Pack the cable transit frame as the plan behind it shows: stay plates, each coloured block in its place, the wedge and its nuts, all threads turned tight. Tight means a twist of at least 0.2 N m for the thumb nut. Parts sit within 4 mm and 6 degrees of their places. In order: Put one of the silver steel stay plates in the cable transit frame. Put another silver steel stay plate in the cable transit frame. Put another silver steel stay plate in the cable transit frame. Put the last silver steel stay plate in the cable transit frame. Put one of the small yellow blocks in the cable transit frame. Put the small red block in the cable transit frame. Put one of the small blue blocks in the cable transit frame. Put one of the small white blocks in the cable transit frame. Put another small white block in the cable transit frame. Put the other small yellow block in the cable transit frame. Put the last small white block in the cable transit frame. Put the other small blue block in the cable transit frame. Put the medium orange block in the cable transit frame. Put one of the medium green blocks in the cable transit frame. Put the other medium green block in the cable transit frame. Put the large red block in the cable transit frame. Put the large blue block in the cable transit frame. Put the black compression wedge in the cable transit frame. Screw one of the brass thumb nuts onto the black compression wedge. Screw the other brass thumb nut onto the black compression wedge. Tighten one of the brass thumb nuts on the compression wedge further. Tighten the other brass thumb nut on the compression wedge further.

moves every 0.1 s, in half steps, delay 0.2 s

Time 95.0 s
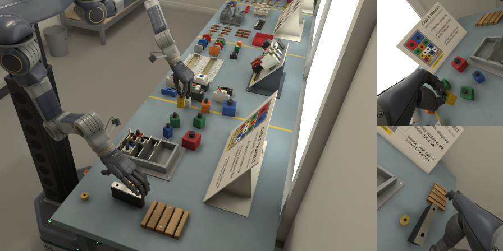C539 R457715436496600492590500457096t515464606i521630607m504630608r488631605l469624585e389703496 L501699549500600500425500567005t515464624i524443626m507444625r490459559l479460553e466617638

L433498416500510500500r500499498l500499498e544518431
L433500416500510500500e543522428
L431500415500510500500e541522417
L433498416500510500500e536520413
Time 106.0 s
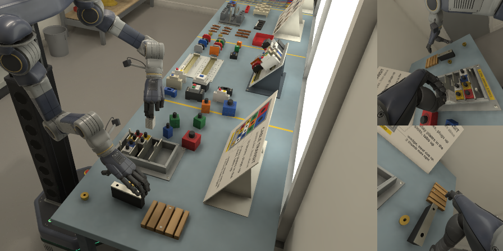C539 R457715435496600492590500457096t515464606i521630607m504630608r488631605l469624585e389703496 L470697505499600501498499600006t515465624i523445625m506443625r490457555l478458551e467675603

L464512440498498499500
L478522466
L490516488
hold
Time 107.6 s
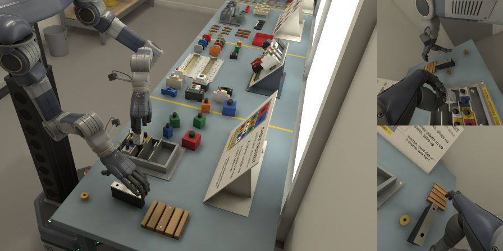C539 R457715435496600492590500457096t515464606i521630607m504630608r488631605l469624585e389703496 L462701492500600500497500600006t515465624i523445625m506443625r490457555l478458551e468675591

L497520503498502499500
L497516501
hold
hold
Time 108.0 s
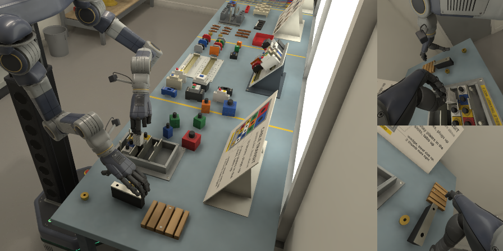C539 R457715435496600492590500457096t515464606i521630607m504630608r488631605l469624585e389703496 L462704493501600499499501600006t515465624i523445625m506443625r490457555l478458551e466678593

hold
L499518502
L499540502
L500556506
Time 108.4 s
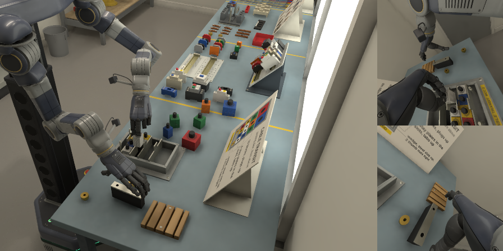C539 R457715435496600492590500457096t515464606i521630607m504630608r488631605l469624585e389703496 L462705493501600498499502600006t515465624i523445625m506443625r490457555l478458551e465678594

L499558508e482520515
L500548506
L499532504
L497516501
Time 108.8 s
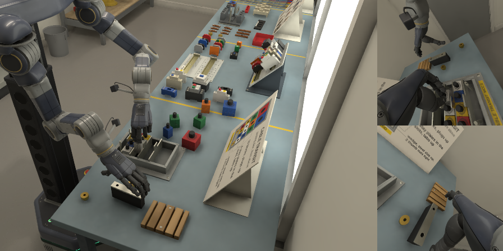C539 R457715435496600492590500457096t515464606i521630607m504630608r488631605l469624585e389703496 L463717494501600499499501600006t515465624i523445625m506443625r490457555l478458551e461683596

hold
hold
hold
L499498502t500496499i500502500m500503499
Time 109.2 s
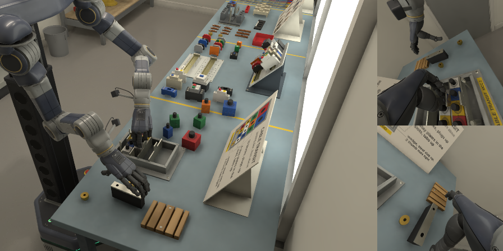C539 R457715435496600492590500457096t515464606i521630607m504630608r488631605l469624585e389703496 L463720494501600499499501600006t515465624i523445625m506443625r490457555l478458551e460684597

Lt501500500i500501500m500501500
L499496502t500502500i500498500m500498500
L499494502t500503500i500497500m500497500
L497482501t500503500i500496500m500496500
L501468504t500505500i500493500m500494500r500501502l500501501
L514462520t500503500r501504504l501503503
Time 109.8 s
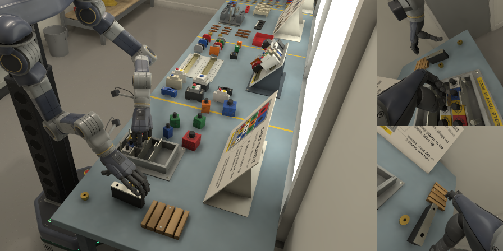C539 R457715435496600492590500457096t515464606i521630607m504630608r488631605l469624585e389703496 L463719494501600499499501600011t515468624i524442625m506441625r490457555l478458551e461683596

L531464537r500501505l500501504
L548478556502498501500i500498500r500501503l501501503
L557492570r500500506l500499504e498492552
L562498574l501501504
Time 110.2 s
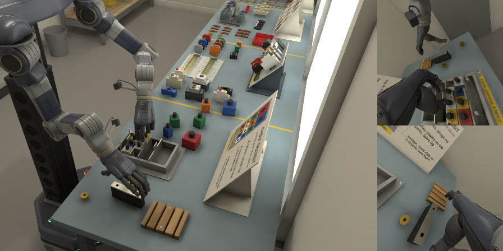C539 R457715435496600492590500457096t515464606i521630607m504630608r488631605l469624585e389703496 L469712501501600499498501600021t515471624i524436625m506435625r490459560l478460555e462681602

L562500574502500501500r500500504l501501504
L562500574r500500502
L558500568
L543508550
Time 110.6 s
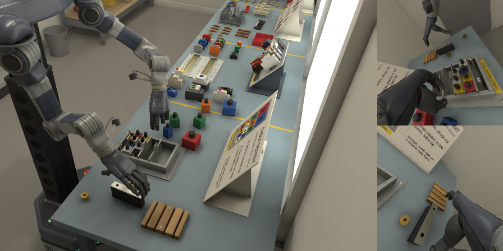C539 R457715435496600492590500457096t515464606i521630607m504630608r488631605l469624585e389703496 L482712515500600500498500600021t515471624i524435625m506435625r490460565l479461559e460680613

L526516533502498501500
L510512514
L501504504
hold
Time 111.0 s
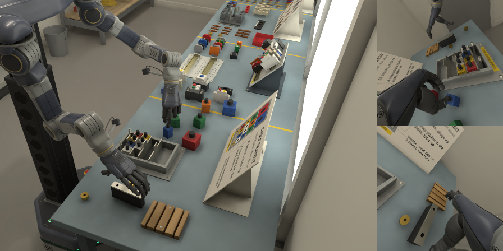C539 R457715436496600492590500457096t515464606i521630607m504630608r488631605l469624585e389703496 L490714525500600500497500600021t515471624i524435625m506435625r490460566l479461559e457681617

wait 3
L498498499
hold
L498498499
hold
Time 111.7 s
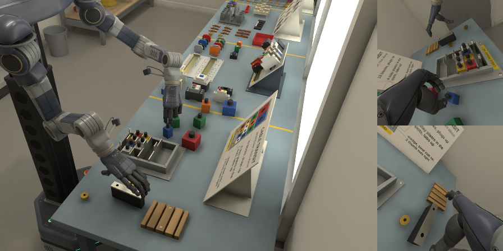C539 R457715435496600492590500457096t515464606i521630607m504630608r488631605l469624585e389703496 L490714525500600500497500600021t515471624i524435625m506435625r490460566l479461559e457681617

hold
L497516501t500496500i500503500m500505500e497500503
L497532501t500495500i500504500
L497534501t500495500i500504500m500505500
L497528501t500495500i500504500m500506500
L497516501t500496500i500504500m500505500
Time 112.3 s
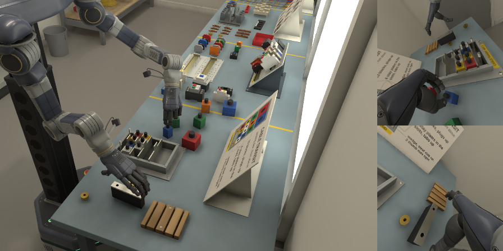C539 R457715435496600492590500457096t515464606i521630607m504630608r488631605l469624585e389703496 L490719525500600501497499600014t515468624i524438625m506439626r490460566l479461559e456682617

Lt500495500i500504500m500506500
Lt500500499m500500499
Lt501495498i499501499m500503498
L497496501t501490497i499503499m500504498r500500497l500499498
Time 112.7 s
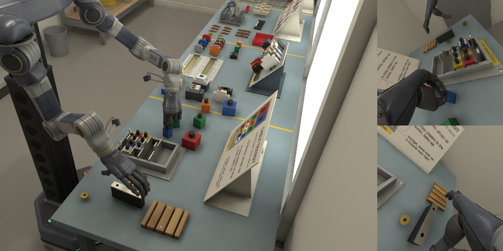C539 R457715435496600492590500457096t515464606i521630607m504630608r488631605l469624585e389703496 L490721525500600500497500600007t515465625i524442626m506444626r490460566l479461559e455683617

L497476501l501500497
L498448499498500499500t500493498r500500497l501500497
L496420494i499504498r500500497l501500498
L488406487500498500500r500500497l500500498e541462494
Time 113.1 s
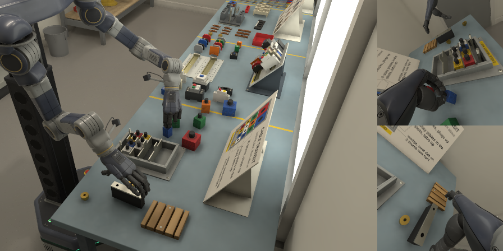C539 R457715435496600492590500457096t515464606i521630607m504630608r488631605l469624585e389703496 L490718525500600500497500600006t515463624i524441626m506444626r490460563l479461557e456681618

L472414466500490500500t500492498m500504498r500500497l500500498e543464482
L455436443500484500500t501491497i499504499r500500497l500500498e537474462
L442464426502480501500t501490497i499505499l500499498e531486445
L437486417500478500500m499504498r500499498l500499498e523494432
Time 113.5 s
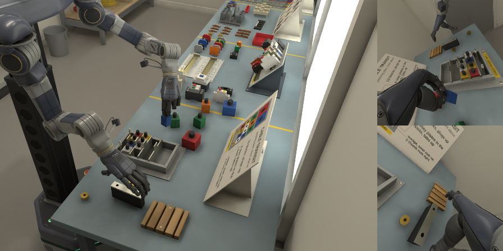C539 R457715436496600492590500457096t515464606i521630607m504630608r488631605l469624585e389703496 L486700520500600500492500600006t515464624i524442625m506444626r490460560l479461554e465675613

L434496414500478500500t500491497r500499498e519498426
L434498414500478500500l500499499e515496418
L435500417500478500500e509494412
L437502422498478499500r499499499l500499499e503494411
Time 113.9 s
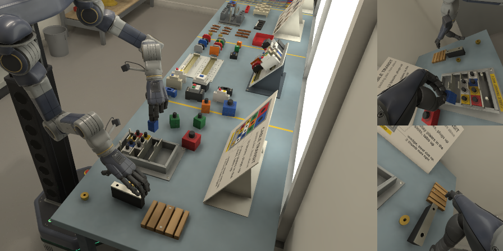C539 R457715435496600492590500457096t515464606i521630607m504630608r488631605l469624585e389703496 L471697499500600501474499597006t515463624i524441626m506444625r490459557l479460552e469673597

L452512440498482499500
L471522464500490500500
L486516486500496500500t501493498r500498499
Lt500495498i499504498m500503498r500499500
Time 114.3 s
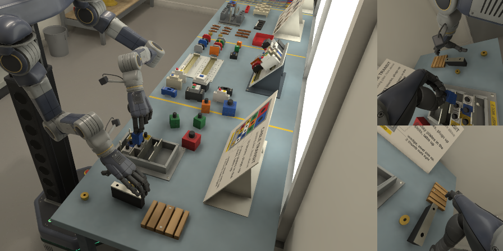C539 R457715435496600492590500457096t515464606i521630607m504630608r488631605l469624585e389703496 L461699486500600501463499593005t515463624i524441626m506444625r490458557l478459551e469673582

hold
Lm501502499l500500501
L499500502
hold
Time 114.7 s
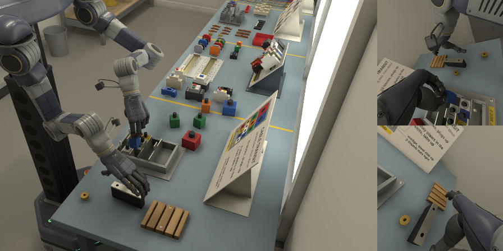C539 R457715435496600492590500457096t515464606i521630607m504630608r488631605l469624585e389703496 L460701485500600501462499592006t515464624i523442625m506445625r490457556l478459551e468673582

L499506504497498501500
L498520506493498502500
L497532508
L498536506497500501500
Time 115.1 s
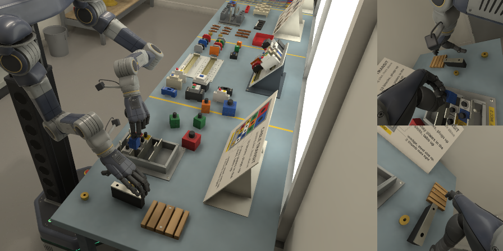C539 R457715435496600492590500457096t515464606i521630607m504630608r488631605l469624585e389703496 L460702485500600499461500592006t515464624i523442625m507444625r490457557l478459552e467676584

L501532504t501493498l501500500
L501522509m499503499
L500514511
Lt500492498
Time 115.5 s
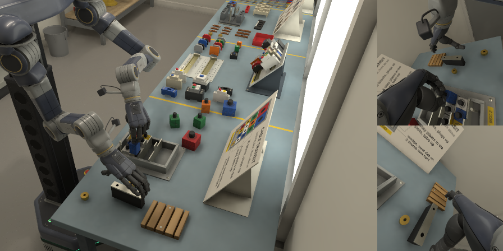C539 R457715435496600492590500457096t515464606i521630607m504630608r488631605l469624585e389703496 L460710486499600498461502592006t515464624i523442625m506444625r490457557l478458552e464680587

hold
Lt500494499m500502499
hold
L499498502
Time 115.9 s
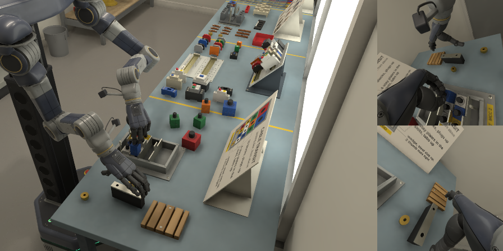C539 R457715435496600492590500457096t515464606i521630607m504630608r488631605l469624585e389703496 L460711487499600497461502592006t515464624i523441625m506445625r490457557l478458552e464680588

hold
L501498504
hold
hold
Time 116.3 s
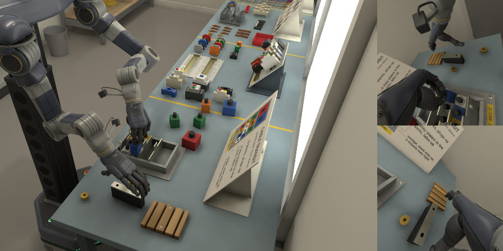C539 R457715435496600492590500457096t515464606i521630607m504630608r488631605l469624585e389703496 L461711487499600497461502592006t515464624i523441625m506444625r490457557l478458552e464680588

hold
L499510502
L499520502e496502505
L498530499e494506504
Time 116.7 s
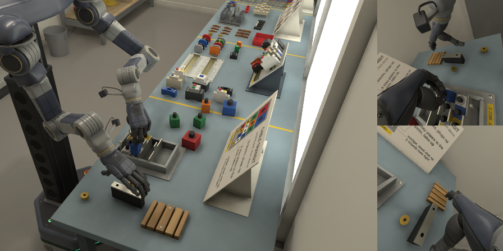C539 R457715435496600492590500457096t515464606i521630607m504630608r488631605l469624585e389703496 L461711487499600497461502592006t515464624i523441625m506444625r490457557l478458552e463681588

L497534497e490510503
L496532499e490512503
L497524501e492508504
L499512502
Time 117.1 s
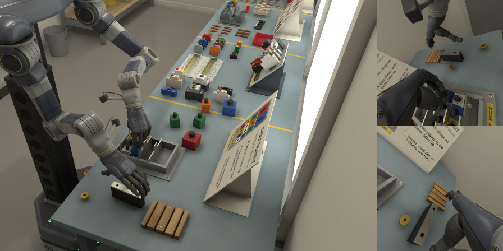C539 R457715435496600492590500457096t515464606i521630607m504630608r488631605l469624585e389703496 L461718487499600498461502592006t515464624i523441625m506444625r490457557l478458552e462682589

hold
hold
Lt500495498i500503499m500501499
Lt500498500i500501500m500501500
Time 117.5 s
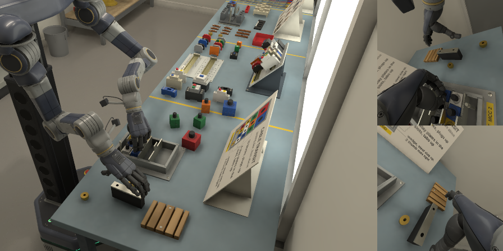C539 R457715435496600492590500457096t515464606i521630607m504630608r488631605l469624585e389703496 L461720487499600497461502592006t515464624i523441625m506445625r490457557l478458552e461683590

L497498501t500501500i500499500m500499500
L497494501t500502500i500498500m500498500
L499480502t500504500i500497500m500496500
L502466505t500504500i500496500m500495500
L516462521500502500500t500507500i500493500m500491500r500500503l500500502
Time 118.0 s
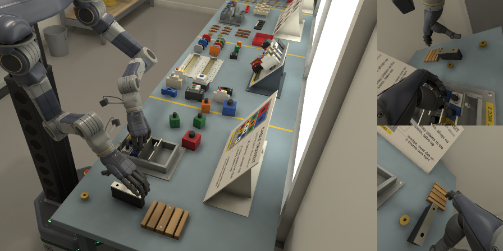C539 R457715435496600492590500457096t515464606i521630607m504630608r488631605l469624585e389703496 L461719487499600498461502592010t514466624i524439625m506443625r490457557l478458552e461683589

L534466542500506500500i500496500r500500504l501502505
L549478563500508500500r500501503l500501504e508490560
L560492575501510498500t501502500r500503504e503490573
L565498579501510498500r500502504l500500502e496490575
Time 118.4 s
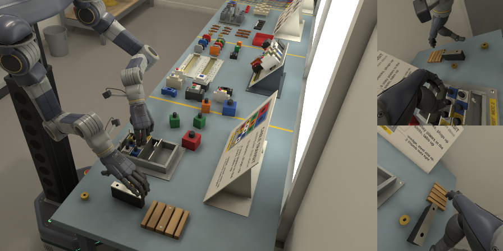C539 R457715435496600492590500457096t515464606i521630607m504630608r488631605l469624585e389703496 L466712493499600497464502593024t514472624i524434625m506434625r490458560l479460555e463680597

L565500579500510500500r500501505e491490571
L565500579500510500500r500500502l500500502
L567500580502510501500r500500502
L567498580503510499500l500500501
